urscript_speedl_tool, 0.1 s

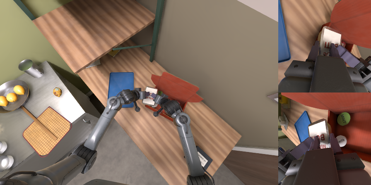R 115 778 275, -29 75 59, 84 50 -21, 34. L 45 779 293, 54 76 37, 84 -49 -21, 35. Base. Camera 929, 0 93 36, 100 0 0

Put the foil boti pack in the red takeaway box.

speedl(in_tool([0.047, 0.165, -0.078, -0.15, 0.15, 0.26]), a=5) # right
rq_move(164) # right
speedl(in_tool([-0.021, 0.158, 0.102, -0.15, -0.18, 0.27]), a=5) # left
rq_move(162) # left
set_base([0.000, 0.000, 0.00])
